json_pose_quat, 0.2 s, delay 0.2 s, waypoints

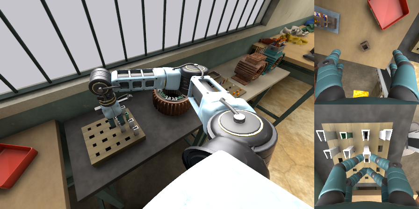R 461 -199 120, 0 0 -100, -96 28 0, 10, tips 18 -12 131, 19 14 131, -19 6 130, -19 -6 130. L 511 295 287, 0 0 -100, 0 -100 0, 112, tips 19 66 131, 19 -66 131, -19 -66 131, -19 66 131. Base. Head -49 46. Camera 107 -60 592, 45 -52 -72, -75 -66 0
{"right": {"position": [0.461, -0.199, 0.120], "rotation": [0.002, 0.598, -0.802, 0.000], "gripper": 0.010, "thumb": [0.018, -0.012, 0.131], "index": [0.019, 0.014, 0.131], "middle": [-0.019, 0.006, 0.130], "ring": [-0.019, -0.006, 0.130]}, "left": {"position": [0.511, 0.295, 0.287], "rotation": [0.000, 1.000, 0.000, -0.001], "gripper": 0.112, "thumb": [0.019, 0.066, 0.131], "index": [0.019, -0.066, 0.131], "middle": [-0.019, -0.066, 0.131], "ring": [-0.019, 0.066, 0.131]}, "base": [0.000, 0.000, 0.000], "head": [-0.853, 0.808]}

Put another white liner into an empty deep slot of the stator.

{"right": {"position": [0.458, -0.215, 0.210], "rotation": [0.001, 0.543, -0.840, 0.001], "gripper": 0.000, "thumb": [0.018, -0.003, 0.127], "index": [0.019, 0.000, 0.125], "middle": [-0.019, -0.007, 0.124], "ring": [-0.019, 0.006, 0.124]}, "head": [-0.851, 0.807]}
